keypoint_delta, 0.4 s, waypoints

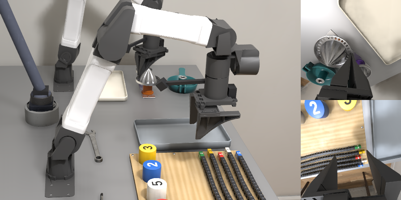R 142 589 1113, 3 100 3, -11 -2 99, 75. L -5 648 1602, -2 100 0, -68 -1 73, 2. Camera 709, 2 42 91, 100 -5 0

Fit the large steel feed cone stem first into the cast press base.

L502471501504501496498500503
